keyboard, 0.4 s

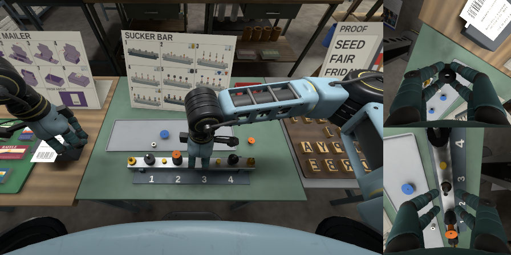R 25 457 188, 1 100 0, -12 0 -99, 28, tips 19 -22 131, 19 22 131, -19 22 131, -19 -22 131. L -327 397 209, 0 100 0, -50 0 87, 8, tips 19 12 130, 19 -12 130, -19 -12 130, -19 12 130. Base. Head 0 57. Camera 560, 0 84 54, 100 0 0

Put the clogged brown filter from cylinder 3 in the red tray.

R> d1 f18 x15 thumb 0 5 0 index 0 -10 0 middle 0 -5 0 ring 0 10 0 L> x8
